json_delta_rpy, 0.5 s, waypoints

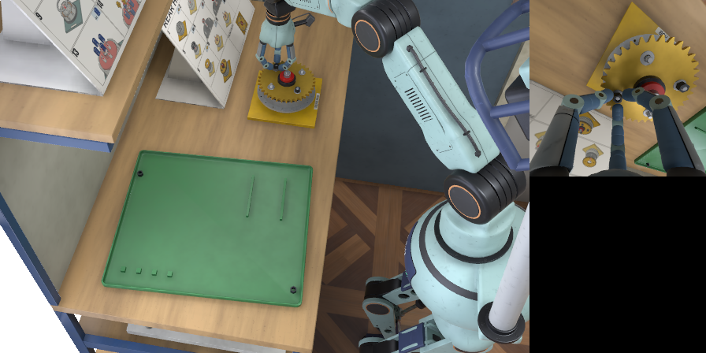R 460 -417 98, 0 0 -100, -6 100 0, 17, tips 0 -16 146, 14 8 146, -14 8 146. Base. Camera 290 795 1255, 9 -59 -81, -98 -17 1

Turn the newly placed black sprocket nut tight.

{"arm": {"position": {"x": 0.0, "y": 0.1, "z": -3.6}, "rotation": {"roll": 0.0, "pitch": 0.0, "yaw": 9.0}, "thumb": {"thumb_x": 0.0, "thumb_y": 0.4, "thumb_z": 0.0}, "index": {"index_x": 0.7, "index_y": 0.7, "index_z": 0.0}, "middle": {"middle_x": -0.2, "middle_y": 0.0, "middle_z": 0.0}}, "base": {"forward": 0.0, "left": 0.1, "turn_left": 0.0}}
